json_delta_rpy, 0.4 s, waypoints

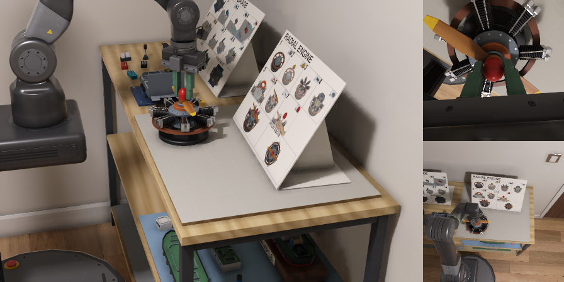R 443 -85 136, 0 0 -100, 71 -70 0, 27. Base. Camera 67 -1748 836, 24 86 -44, 97 -26 1

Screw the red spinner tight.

{"arm": {"position": {"x": 0.1, "y": 0.4, "z": -0.5}, "rotation": {"roll": 0.2, "pitch": -0.1, "yaw": -31.5}, "grip": 0.19}, "base": {"forward": 0.1, "left": 0.0, "turn_left": 0.0}}
